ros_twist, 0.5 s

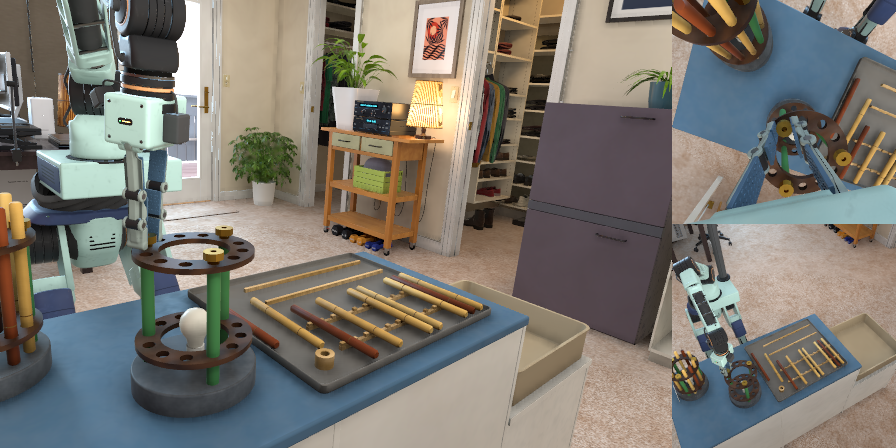R 589 -117 937, -9 -1 -100, -60 80 5, 24. Base. Camera 1232 -363 1131, -71 66 -25, 67 74 7

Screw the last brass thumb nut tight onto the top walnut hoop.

twist: {linear: {x: 0.001, y: 0.000, z: 0.002}, angular: {x: -0.17, y: -0.03, z: -2.10}}
gripper: {position: 0.000}
cmd_vel: {linear: {x: 0.000, y: 0.000}, angular: {z: 0.000}}
